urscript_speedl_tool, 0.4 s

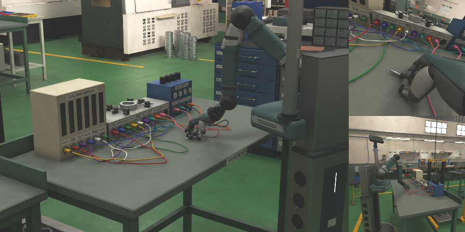R 74 772 2243, -32 90 -30, -69 0 72, 0, tips 19 35 105, 19 56 105, 6 44 70. Base. Camera 767, 0 28 96, 100 0 0

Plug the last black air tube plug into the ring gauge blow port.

speedl(in_tool([0.010, 0.000, -0.022, 0.00, 0.00, 0.00]), a=5)
rq_move(255)
set_thumb([0.000, 0.004, -0.002])
set_index([0.002, -0.004, 0.000])
set_middle([0.000, 0.000, -0.007])
set_base([0.000, 0.000, 0.000])
